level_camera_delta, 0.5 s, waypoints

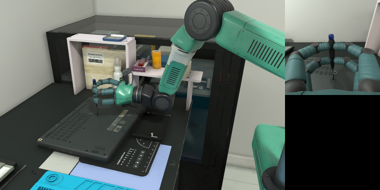R -174 372 803, -98 -1 22, 22 0 98, 5, tips 18 -11 130, 18 10 130, -18 10 129, -18 -11 130. Camera 1280, 0 44 90, 100 0 0

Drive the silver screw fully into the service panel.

R502502502500544499495t500510494i501480485m501480485r501520486
